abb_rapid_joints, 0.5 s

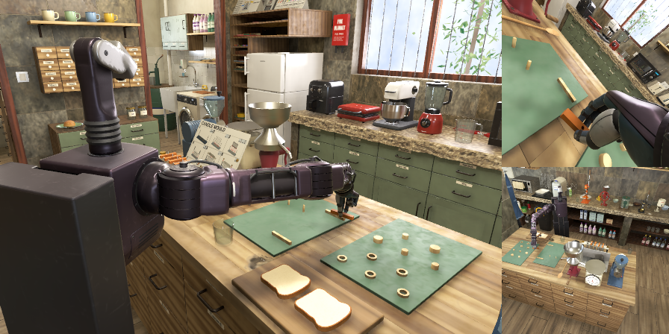R joints 85 49 -104 48 88 -38 19, 639 -431 991, 0 1 -100, 97 -24 0, 10, tips 13 28 104, 20 50 105, 5 50 106, -8 35 47, -18 35 43. Torso joints 754. Base. Camera -483 -517 1537, 88 33 -33, 35 -94 -1
MoveAbsJ [84.6,49.3,-104.0,48.3,87.9,-38.3,19.0], vmax, fine, tool0;
g_MoveTo 9.7;
Set_thumb [12.7,27.7,104.4];
Set_index [19.6,50.4,104.9];
Set_middle [5.4,49.5,105.9];
Set_ring [-8.3,35.1,47.2];
Set_little [-18.4,34.6,42.9];
Set_torso [753.8];
Set_base [0.0,0.0,0.0];

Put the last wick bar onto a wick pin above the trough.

MoveAbsJ [84.7,49.3,-104.1,48.5,87.7,-38.3,19.2], vmax, fine, tool0;
g_MoveTo 0.0;
Set_thumb [13.7,37.8,101.6];
Set_index [19.0,46.1,103.8];
Set_middle [5.0,43.5,103.5];
Set_ring [-8.4,34.9,47.4];
Set_little [-17.9,34.1,43.7];
Set_base [59.7,95.1,-1.0];
